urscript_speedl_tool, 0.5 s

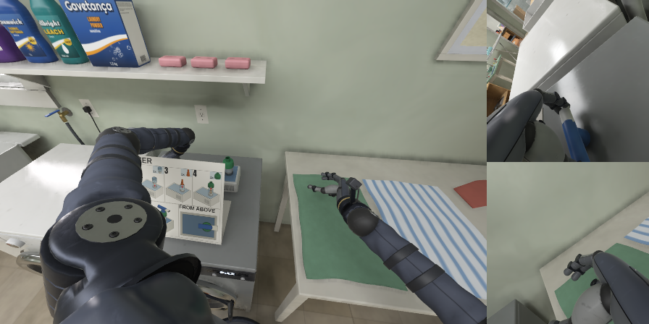R 281 493 439, -55 45 70, 79 0 62, 69, tips 15 5 124, 24 88 125, 6 88 125, -10 40 66, -21 39 60. L -346 611 607, 1 99 -16, 100 0 4, 85, tips 15 2 125, 24 -98 125, 6 -98 125, -10 -42 57, -22 -41 52. Base. Head 42 42. Camera 647, 0 67 74, 100 0 0

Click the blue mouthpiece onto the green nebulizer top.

speedl(in_tool([0.000, 0.000, 0.000, 0.00, 0.00, 0.00]), a=5) # right
rq_move(71) # right
set_thumb([0.000, 0.000, 0.000]) # right
set_index([0.000, 0.000, 0.000]) # right
set_middle([0.000, 0.000, 0.000]) # right
set_ring([0.000, 0.000, 0.000]) # right
set_little([0.000, 0.000, 0.000]) # right
speedl(in_tool([-0.013, 0.012, -0.089, 0.03, 0.00, 0.22]), a=5) # left
rq_move(70) # left
set_thumb([0.000, 0.000, 0.000]) # left
set_index([0.000, 0.000, 0.000]) # left
set_middle([0.000, 0.000, 0.000]) # left
set_ring([0.000, 0.000, 0.000]) # left
set_little([0.000, 0.000, 0.000]) # left
set_base([0.000, 0.000, 0.000])
set_head([0.00, 0.00])
